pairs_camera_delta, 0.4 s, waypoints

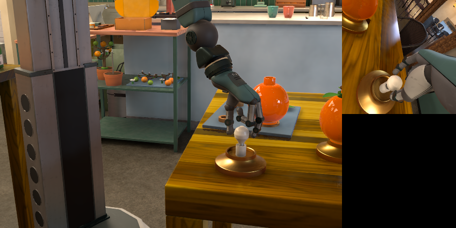R 163 38 936, 1 95 30, 70 21 -68, 22, tips 5 21 125, 26 71 126, 6 45 69. Camera 409, -1 -95 -30

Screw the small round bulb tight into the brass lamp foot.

position x=+0 y=+0 z=+0 grip=-22 thumb thumb_x=-1 thumb_y=+18 thumb_z=-1 index index_x=+2 index_y=-18 index_z=-3 middle middle_x=+0 middle_y=+0 middle_z=-1
